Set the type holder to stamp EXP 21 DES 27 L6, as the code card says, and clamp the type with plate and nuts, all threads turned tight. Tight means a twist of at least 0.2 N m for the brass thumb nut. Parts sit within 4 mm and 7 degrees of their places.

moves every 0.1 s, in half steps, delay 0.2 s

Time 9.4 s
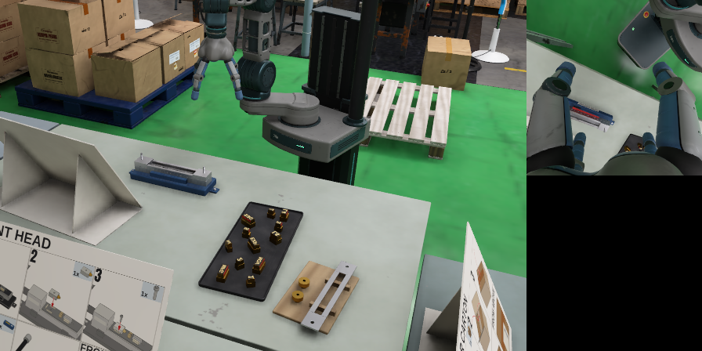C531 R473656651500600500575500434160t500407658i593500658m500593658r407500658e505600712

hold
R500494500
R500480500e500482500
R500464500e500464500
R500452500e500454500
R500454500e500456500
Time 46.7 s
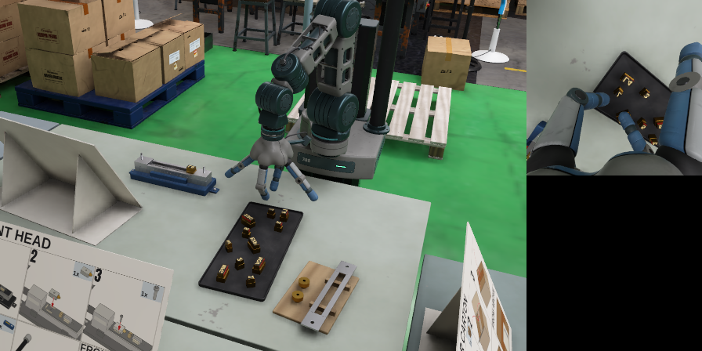C531 R514695561500600500455500411029t500476658i624500638m500524657r376500638e553589604

hold
hold
R500500500
R500500500
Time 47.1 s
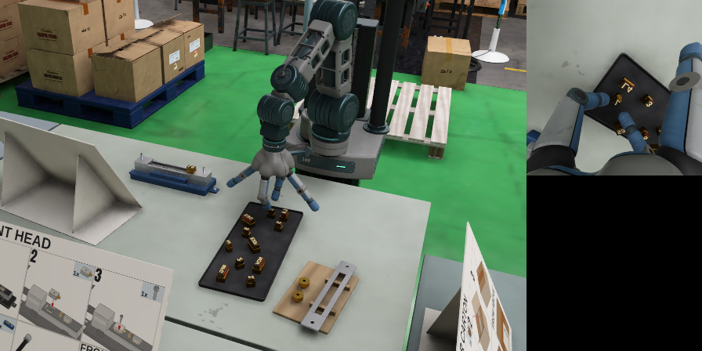C531 R514701560500600500455500411029t500476658i624500638m500524657r376500638e551589601

hold
hold
hold
R501510494500502500500t500501500m500499500
R502520492500506500500t500504498i498500502m500495498r501500501
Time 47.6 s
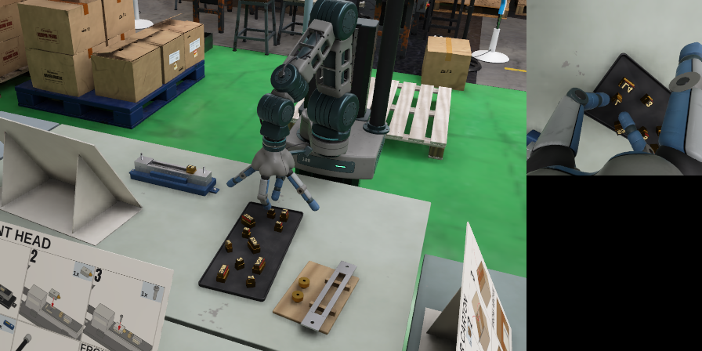C531 R514701560500600500455500411029t500476658i624500638m500524657r376500638e551589602

R500526493t500501500i500500499m500499500r500500499
R501524497r500500499
R500520500i501500499r499500499
R500512500
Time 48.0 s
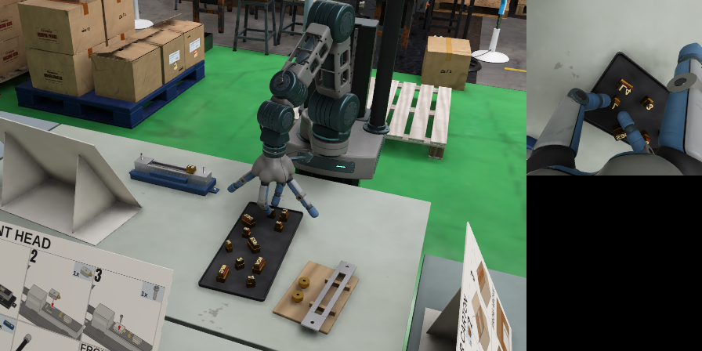C531 R515705559500600500453500412025t500478657i624500638m500522657r377500638e549590599

R500506500
hold
hold
Rt500505500m500496500
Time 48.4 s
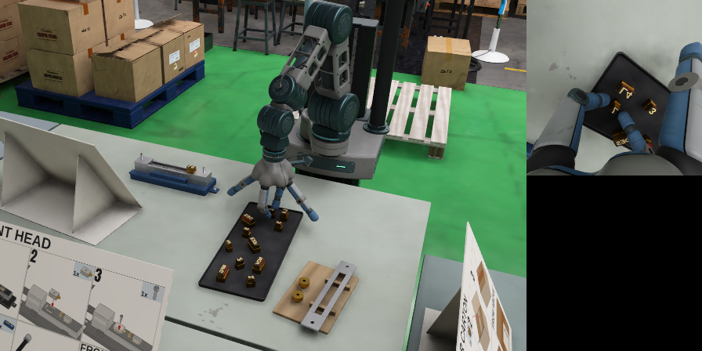C531 R515707559500600500453500412027t500477658i624500638m500523657r375500637e547590597

hold
Rt500505500m500496500
Rt500505500m500496500
Rt500505500m500496500
Rt500505500m500496500
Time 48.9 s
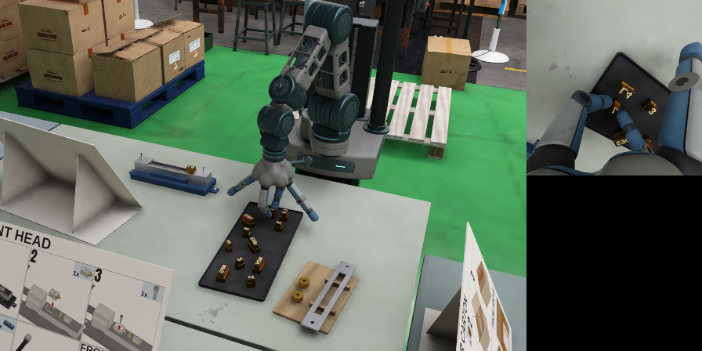C531 R515707559500600500453500412018t500482658i624500638m500519657r375500637e547590597

Rt500506500m500495500
Rt500506500m500495500
Rt500503498i499500501m500495498r501500501
Rt500507495i496500504m500488493r506500505
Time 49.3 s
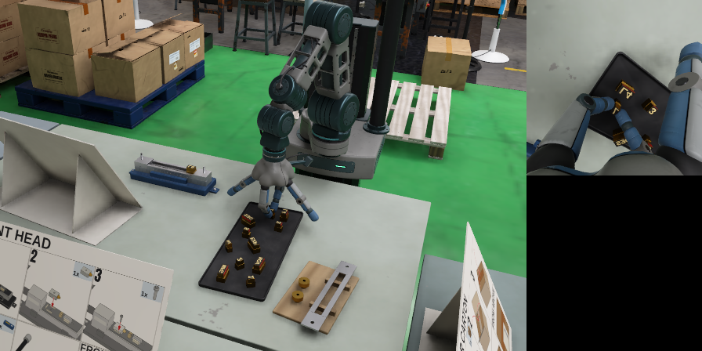C531 R515707559500600500453500412009t500488658i624500638m500516658r375500637e547590597

Rt500512492i493500506m500481488r507500506
Rt500513492i493500506m500481488r507500506
R500494500t500513493i493500505m500481489r507500505
R500468500i493500505r507500505
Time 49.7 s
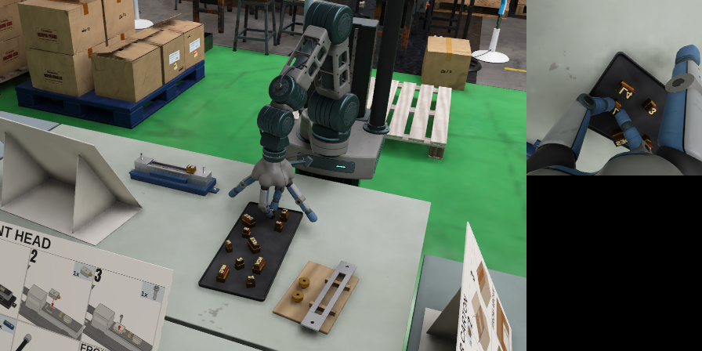C531 R515708559500600500453500412006t500489657i620500642m500514657r381500642e547590597

R497438502500502500500i493500505r507500505e538492533
R485420510500510500500i493500505r507500505e539492539
R471420521500520500500i493500505r507500505
R441440538500534500500i493500504r507500504
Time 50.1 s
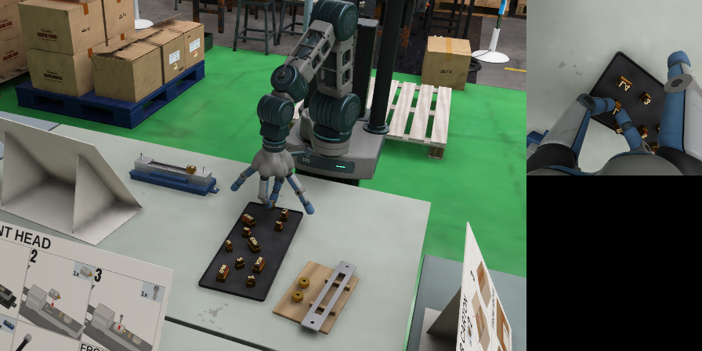C531 R514698559500600500452500412006t500489657i612500648m500514657r389500648e551589601

R418462553502546499500i494500503r507500504
R407482558502556499500
R404496562500560500500i495500502r506500503
R404500565500564500500i494500503
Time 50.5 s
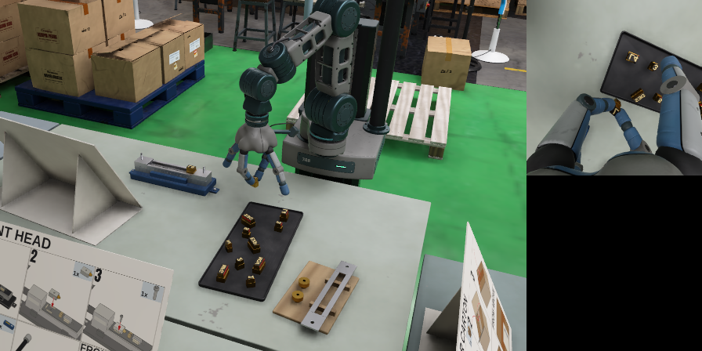C531 R500687568500600500429500430006t500489657i603500653m500514657r397500653e553588607

R403500563500566500500
R404500562501566502500
R404500562501564502500
R408500560500560500500
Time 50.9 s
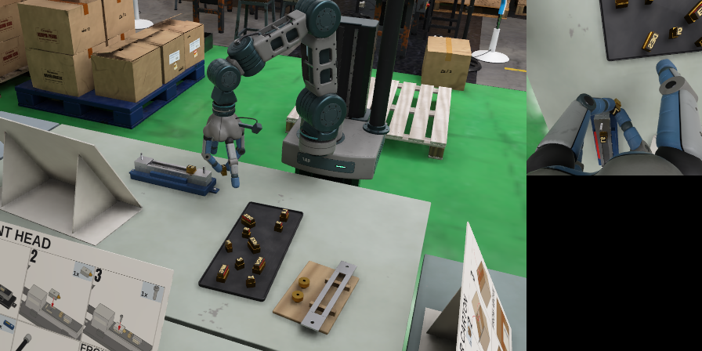C531 R479687582500600500404500471006t500489657i598500656m500514657r401500655e541589607

R411500558500554500500
R421500551501546502500
R430500546499538503500
R440504539499528503500
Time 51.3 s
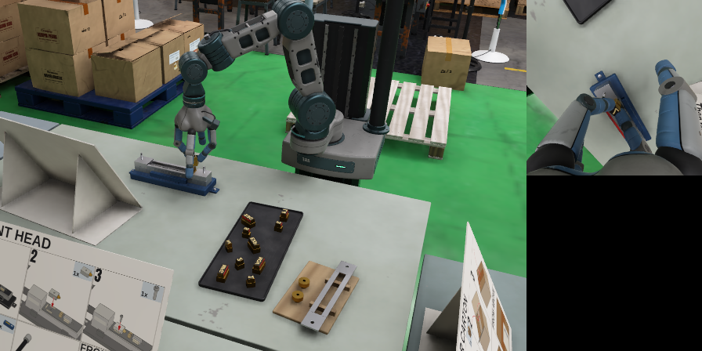C531 R459687595501600500401501515006t500489657i597500656m500514657r402500655e525591608

R450508533501522502500
R465512523500514500500
R478516514
R490512507
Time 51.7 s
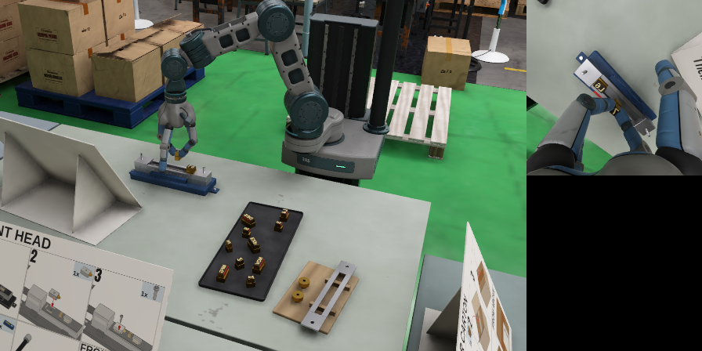C531 R447688603500600500406500535006t500489657i597500656m500514657r402500655e514593611

R497504502501500502500
hold
hold
hold
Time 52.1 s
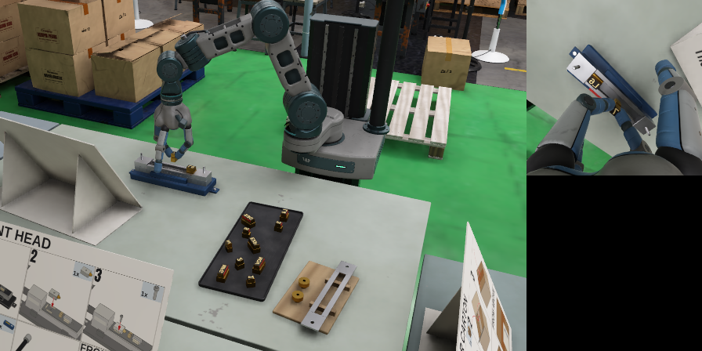C531 R445690605500600500407500536006t500489657i597500656m500514657r402500655e510595611

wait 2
R504502499
R509506499
R506512498
R502520499
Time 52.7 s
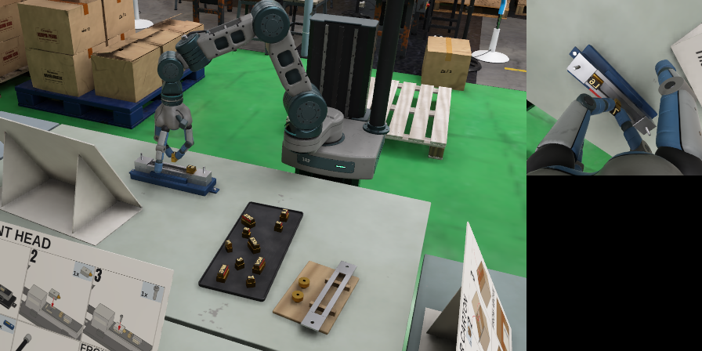C531 R445690604500600500407500536006t500489657i597500656m500514657r402500655e511594611

R500526500
R500530500
R500526500
R500518500
